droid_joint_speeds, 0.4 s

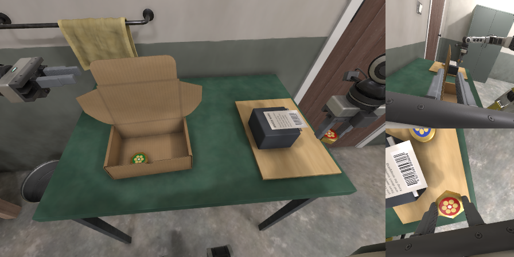R joints 88 86 -99 107 87 -79 27, 362 -435 102, 0 0 -100, -10 -100 0, 46. L joints 94 53 -122 67 19 81 65, 506 218 257, 1 -100 0, -100 -1 0, 24. Torso joints 395. Base. Head -8 50. Camera 116 -11 484, 64 -9 -76, -14 -99 0

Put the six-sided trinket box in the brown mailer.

[-0.01, -0.38, 0.12, 0.27, -0.01, -0.13, 0.54, 0.70, 0.00, 0.00, 0.00, 0.00, 0.00, 0.00, 0.00, 0.78, 0.000, 0.000, 0.000, 0.000, 0.00, 0.00]
